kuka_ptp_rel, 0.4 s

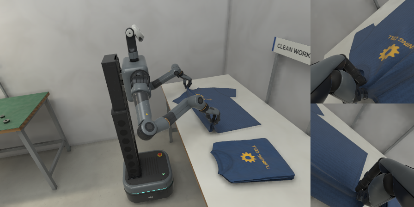R joints -7 59 -15 130 25 -62 45, 503 -291 896, 8 1 -100, 100 2 8, 0, tips 15 38 123, 24 50 125, 6 51 124, -13 48 121. L joints -5 14 -1 125 11 -83 8, 494 301 871, -1 0 -100, -100 -1 1, 1, tips 12 -35 124, 24 -51 125, 6 -55 127, -13 -49 122. Torso joints 661. Base. Camera 88 -1242 1655, 5 86 -51, 99 -12 -11

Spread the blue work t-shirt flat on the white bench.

R: PTP_REL {A1 -1.25, A2 -0.08, A3 0.12, A4 1.06, A5 -0.90, A6 -0.10, A7 0.39}
L: PTP_REL {A1 -2.37, A2 -0.40, A3 -0.25, A4 0.10, A5 -0.33, A6 2.15, A7 -0.55}
L: GRIP(0.0)
